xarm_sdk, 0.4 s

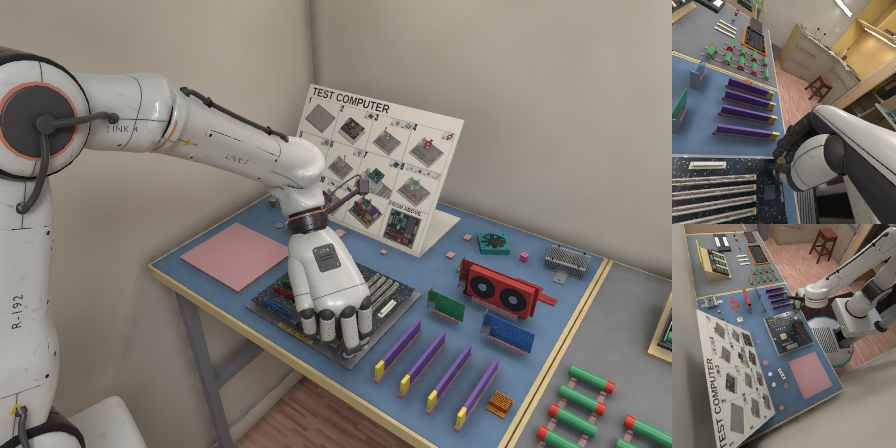R 516 9 50, 2 0 -100, -27 -96 0, 6, tips 20 52 177, 34 79 178, 8 79 177, -14 58 86, -30 57 77. Base. Camera 165 -453 667, 49 67 -56, 79 -61 -4
arm.set_servo_cartesian([516.3, 9.0, 49.7, -179.8, -1.1, -15.5])
arm.set_gripper_position(40)
arm.move_thumb(20.1, 51.6, 176.8)
arm.move_index(33.6, 79.5, 177.7)
arm.move_middle(8.1, 79.3, 177.3)
arm.move_ring(-13.8, 57.9, 85.5)
arm.move_little(-29.8, 57.3, 77.3)
base.move(0.0, 0.0, 0.0)

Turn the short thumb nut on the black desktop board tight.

arm.set_servo_cartesian([517.3, 6.9, 47.5, -179.7, -0.1, -64.3])
arm.set_gripper_position(0)
arm.move_thumb(22.8, 70.4, 170.8)
arm.move_index(32.3, 72.2, 175.1)
arm.move_middle(8.0, 73.1, 174.5)
arm.move_ring(-13.8, 59.0, 80.9)
arm.move_little(-30.0, 58.6, 73.7)
base.move(0.0, -0.1, 0.0)
